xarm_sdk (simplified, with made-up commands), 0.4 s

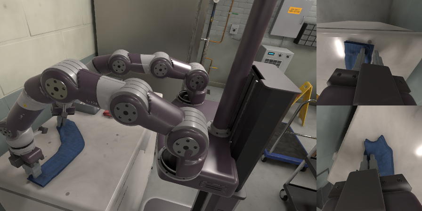R 664 -39 878, 28 7 -96, -65 -72 -24, 8. L 576 228 874, 3 0 -100, 99 -15 3, 26. Base. Camera 85 551 1484, 14 -83 -54, -97 -23 10
right.set_servo_cartesian([663.9, -39.3, 877.6, -166.0, -9.0, -44.2])
right.set_gripper_position(74)
left.set_servo_cartesian([576.0, 227.8, 874.4, 178.4, -0.5, 81.2])
left.set_gripper_position(238)
base.move(0.0, 0.0, 0.0)

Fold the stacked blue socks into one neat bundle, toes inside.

right.set_servo_cartesian([677.0, -29.9, 905.7, -161.2, -13.8, -37.7])
right.set_gripper_position(291)
left.set_servo_cartesian([594.1, 226.8, 901.3, 178.0, -0.3, 74.7])
left.set_gripper_position(265)
base.move(-0.1, -0.2, 0.0)
